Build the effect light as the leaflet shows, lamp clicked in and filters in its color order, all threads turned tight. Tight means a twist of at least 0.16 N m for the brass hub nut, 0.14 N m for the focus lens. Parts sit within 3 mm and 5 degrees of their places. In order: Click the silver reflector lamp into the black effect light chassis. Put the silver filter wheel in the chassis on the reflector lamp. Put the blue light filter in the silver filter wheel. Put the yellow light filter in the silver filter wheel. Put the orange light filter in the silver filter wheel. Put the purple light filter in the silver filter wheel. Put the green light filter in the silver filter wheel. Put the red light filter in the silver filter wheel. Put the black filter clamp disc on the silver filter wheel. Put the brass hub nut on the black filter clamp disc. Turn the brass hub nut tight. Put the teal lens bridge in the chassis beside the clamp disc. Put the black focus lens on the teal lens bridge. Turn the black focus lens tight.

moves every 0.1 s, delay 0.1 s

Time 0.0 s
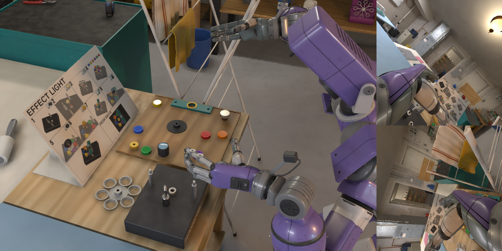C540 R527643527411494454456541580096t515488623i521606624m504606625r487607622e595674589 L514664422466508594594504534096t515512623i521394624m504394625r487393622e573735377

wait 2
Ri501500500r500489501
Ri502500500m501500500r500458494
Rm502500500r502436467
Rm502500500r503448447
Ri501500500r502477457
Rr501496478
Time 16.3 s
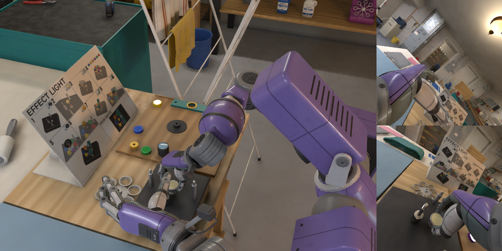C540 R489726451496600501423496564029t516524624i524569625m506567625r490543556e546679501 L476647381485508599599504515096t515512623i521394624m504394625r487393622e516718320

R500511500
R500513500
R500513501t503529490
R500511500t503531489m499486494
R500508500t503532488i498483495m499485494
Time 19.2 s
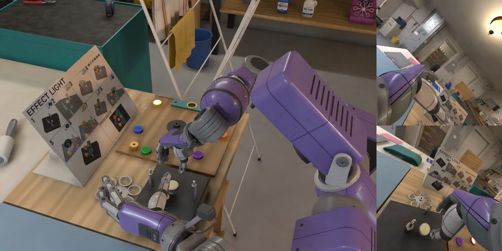C540 R489706451496600501423496564048t515515624i524578626m506578625r490540566e548665500 L476647381485508599599504515096t515512623i521394624m504394625r487393622e516718320

hold
Rt500497501i499504501m500496498
Rt500489501i497513501m499480487
Rt500480500i495521500m499471472
Rt500477498i494521497m500473459
Rt500482498i494514497m501484466
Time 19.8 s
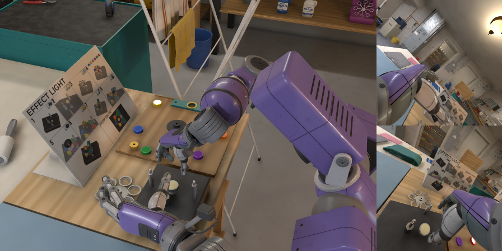C540 R489706451496600501423496564058t515501625i520596627m505553605r490540566e548665500 L476647381485508599599504515096t515512623i521394624m504394625r487393622e516718320

Ri498506498m500496480
Ri498504498m501499491
Rm500500495
R498500500t500503501i499497501m501499497
R488500503497498502500t500508502i499492502
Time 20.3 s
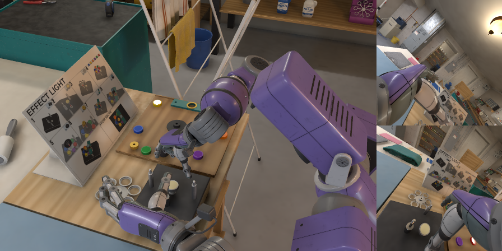C540 R489706451496600501423496564072t515488623i516605624m506544575r490540566e548665500 L476647381485508599599504515096t515512623i521394624m504394625r487393622e516718320

R475501507494496503500t500513501i500486501
R463503512489494505500t500512501i500486501
R455506516487493507500t500510500i500490500e506519514
R454510518485492508500t500510500i500489500e506522514
R456513518485491508500t500510500i500490500e506526513
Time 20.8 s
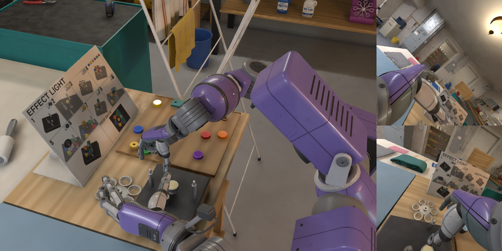C540 R473708455489598485418499557047t515503625i515587626m506543574r490540566e549671503 L476647381485508599599503515096t515512623i521394624m504394625r487393622e516718320

R462519517484491508500t500510500i500490500e507528513
R468523517484491508500t500509500i500490500e507530512 Le498501503
R473526517484492509500t500509500i500495500
R476530517485492509500t500504500 L500500500
R478533516485492508500t501508498i501488497m500500499r500500499
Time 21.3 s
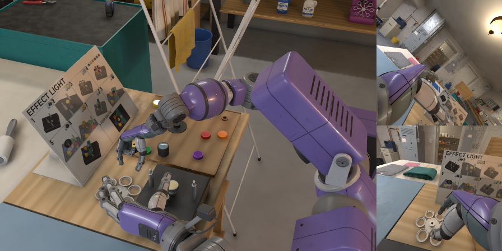C540 R455719463481588457410502543026t515518625i515574626m506543574r490540566e552685509 L476647381485508599599504515096t515512623i521394624m504394625r487393622e516718321

R480537515486492507500t500501500i500498500m499500500r500499500
R486536511490495506500t500504499i500496499r500499500
R492530506495498504500t500516497i501487497m500500498r500500498
R497518502t499501500i499502500m500500501r500501500
R499508500t500497501m500500501
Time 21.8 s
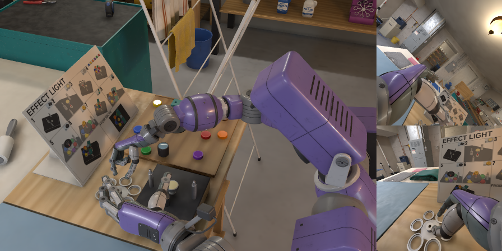C540 R448735468479578441406500534008t515529623i516562623m506543573r490540565e553700509 L476647381485508598599504515096t515512623i521394624m504394625r487393622e516718321

R500501500
hold
R500501499t500499500
R498507495499500500500
R497514490e495502495
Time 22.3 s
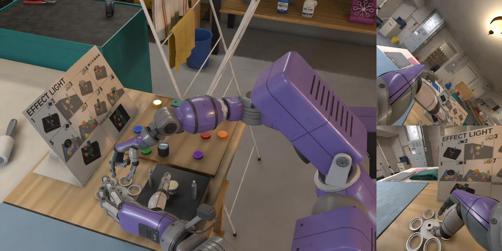C540 R447736468478578441406500534020t515522624i515571625m506543574r490541566e554702509 L476647381485508599599504515096t515512623i521394624m504394625r487393622e516718321

R496517488e494504493
R496514488t500503500i500498500
R497513489t500509500i500493500
R497511492t500502500i500499500
R498506495t500506499i501494499m500500499r500500499
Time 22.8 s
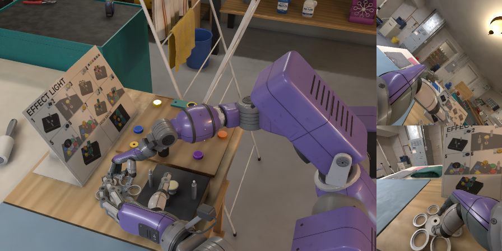C540 R446743462478577441406500534013t515527624i515567625m506543574r490541566e551704506 L476647381485508599599504515096t515512623i521394624m504394625r487393622e516718321

Rt500503500i500497500m500501500r500499500
hold
Rt500499500i500501500r500500501
Rt500504498i501495498m500500499r500500499
R500501500t500509497i501490497m500500497r500500497
Rt500506499i500494499
Rt500504499i500497499m500500497r500500497
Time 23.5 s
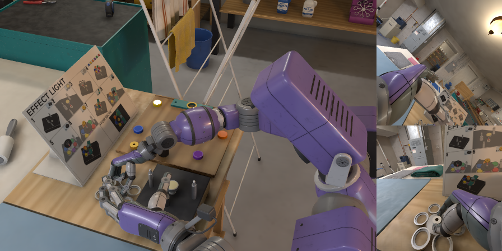C540 R445744461478577441406500534009t515530624i516564624m506544572r490540564e551705505 L476647381485508599599504515096t515512623i521394624m504394625r487393622e516718321

Rm500500497r500500497
Rt500505499i501496499m500500497
R500498500m500500497r500501497
R500487500
R500473500i500495499m500500497
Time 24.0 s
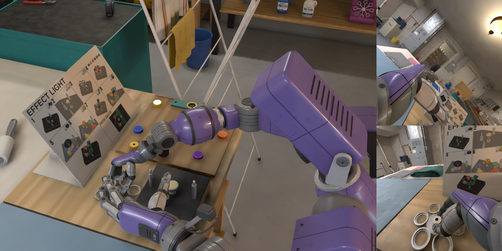C540 R445744461478578441406500534009t515530624i516565625m506544568r490541560e551705505 L476647381485508599599504515096t515512623i521394624m504394625r487393622e516718321

R501461498i500494499r500501499
R503455495r500501499
R505451491t501507498i501493498m500500498r500501498e497474503
R507452488500499499500t501509498i501492498m500501498r500501498e498473502
R512454483t501510497i502490497e501475503
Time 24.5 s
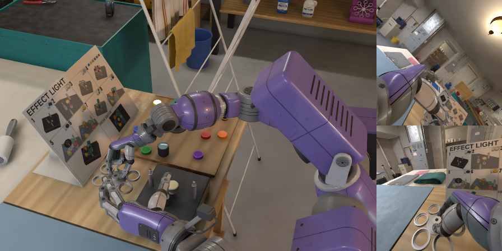C540 R447722459478578441406500534009t515530624i515564625m506544565r490542558e550696507 L476647381485508599599504515096t515512623i521394624m504394625r487393622e516718321

R519457479t501511497i502489497r500501499
R531466476t501512496i502488496m500500499
R540476477t501512497
R547487480
R549495482e521495518
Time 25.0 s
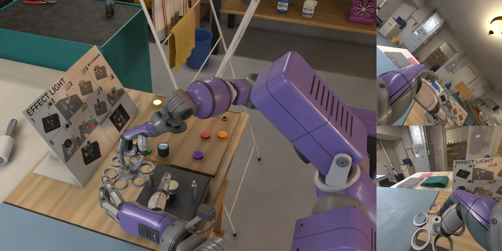C540 R461705448478578441406500534008t515531624i516563625m506545563r490543556e553687511 L476647381485508599599504515096t515512623i521394624m504394625r487393622e516718321

R551500483e521498517
R548504484499499499500e519500514
R536511488e514504510
R522517493
R510515497
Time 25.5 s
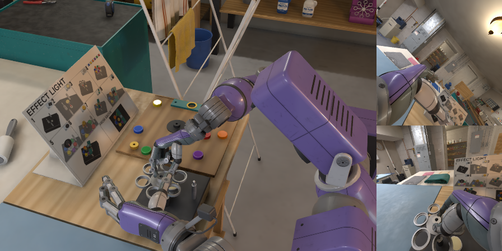C540 R483707440479577440406500534008t515531624i516563624m506545563r490543556e563686518 L476647381485508599599504515096t515512623i521394624m504394625r487393622e516718321

Rt501509498i501493498r500500499
Rt501505499i500496499
Rm500500501r500500501
Rm500500502r500499502
R499503500499501500500
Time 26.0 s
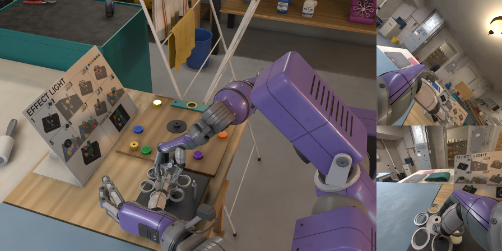C540 R485710440479577440406501534009t515530624i515564625m506545563r490543556e564688519 L476647381485508599599504515096t515512623i521394624m504394625r487393622e516718321

R499506500498501499500
R499510500
R499513500
R500517500
R500519500
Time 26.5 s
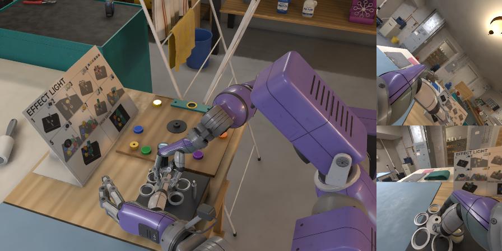C540 R484714440480576439406502534009t515530624i515564625m506545564r490542557e564690519 L476647381485508599599504515096t515512623i521394624m504394625r487393622e516718321

R500520500
R500518500
R500511500
hold
hold
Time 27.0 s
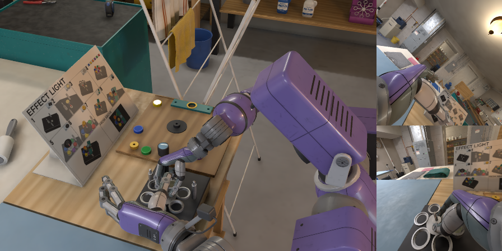C540 R484722440480576439406502534009t515530624i515564625m506545564r490542557e565695519 L476647381485508599599504515096t515512623i521394624m504394625r487393622e516718321

R500501500t500504499i501496499
Rt500501500i500499500
Rt500499500i500501500
R500500500t500499500i500501500
R500499500t500498500i500502500
R500496500t500497500i500503500e500493501
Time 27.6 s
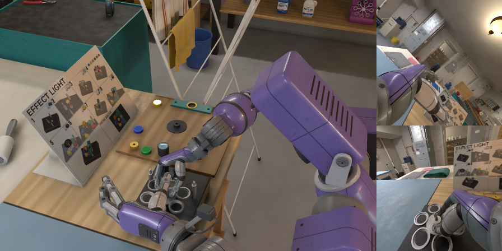C540 R484722440480576439406502534011t515529624i515566625m506545565r490542557e565695519 L476647381485508599599504515096t515512623i521394624m504394625r487393622e516718321

R500485502500501500500t500497500i500503500
R501475507500503500500t500497500m500499503r500499503
R502477524500508501500t500492500i500507500m500499506r500499505
R503485542500513501500t500491500i500508500m500499507r500499506
R503495553500516501500t500492500m500500506r500499505
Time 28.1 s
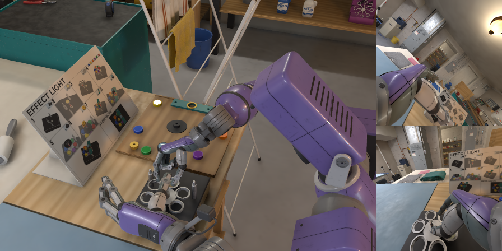C540 R485714446474576441409502542020t515522624i515572625m506544569r490541561e567691521 L476647381485508599599504515096t515512623i521394624m504394625r487393622e516718321

R501501556500517500500e530498514
R497506556500517500500m500500502r500499502e528499512
R493508556500517501500r500500501e522501508
R489512555500516501500r500500501e517505506
R487514553500515501500e511507503
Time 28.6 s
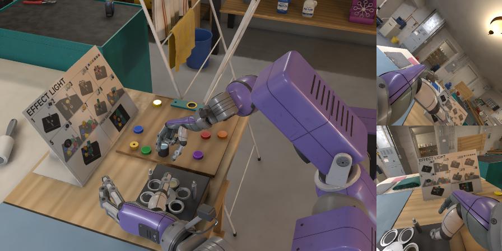C540 R483715475457576451425501566029t515516624i515577625m506544574r490540566e581691527 L476647381485508599599504515096t515512623i521394624m504394625r487393622e516718321

R485515551500515500500i500501501e507506502
R483515552500515500500e504505501
R482517551500515501500e499507499
R482517550501514501500e495506498
R482517550501514501500
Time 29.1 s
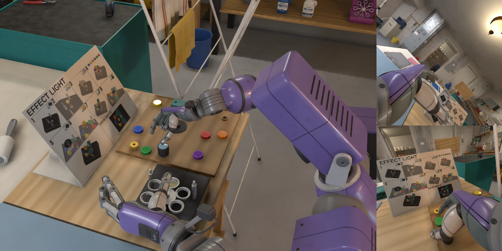C540 R474723502445575463445501583029t515516624i515578626m506544574r490540566e585694528 L476647381485508599599504515096t515512623i521394624m504394625r487393622e516718321

R482516550500514501500
R482517551500515501500
R481517549500515501500
R483515544501513501500
R486512535500510501500e486501494
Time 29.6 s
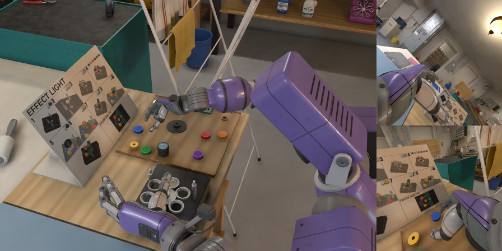C540 R465732528437575477466501594029t515516624i515578626m506544574r490540566e580698526 L476647381485508598599504515096t515512623i521394624m504394625r487393622e516718321

R492507520500506500500e491500496
R497501507
hold
R500499500
R499501500
R494507499
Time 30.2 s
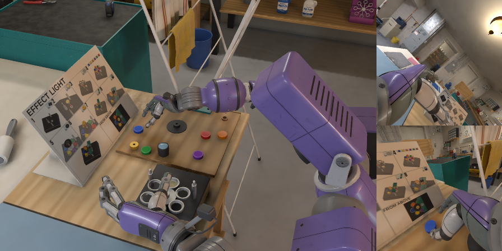C540 R462734536436574482473500596029t515516624i515578626m506544574r490540566e576698524 L476647381485508599599504515096t515512623i521394624m504394625r487393622e516718321

R489513496501500501500
R487516496
R489514497t500503500i500496500
R490512497t500509500i500491500
R492510497t500503500i500496500
